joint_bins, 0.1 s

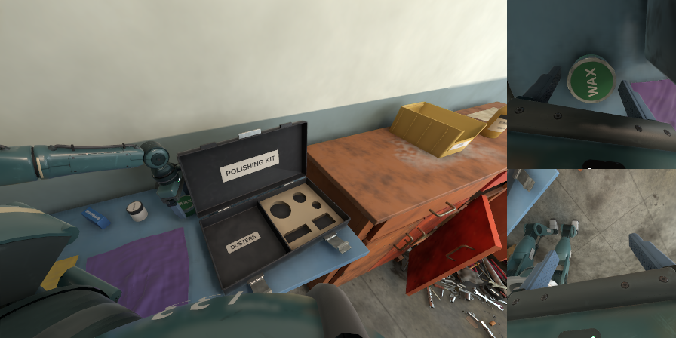R joints 111 76 -86 123 108 -108 35, 333 -320 292, 0 0 -100, 26 -97 0, 110. L joints 81 79 -104 106 87 -62 -38, 394 384 34, 6 -13 -99, -91 -42 0, 90. Torso joints 435. Base. Head 20 41. Camera 108 29 530, 71 26 -66, 35 -94 0

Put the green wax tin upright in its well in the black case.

128 128 128 128 128 128 128 255 128 128 128 128 128 128 128 141 128 128 128 128 128 128
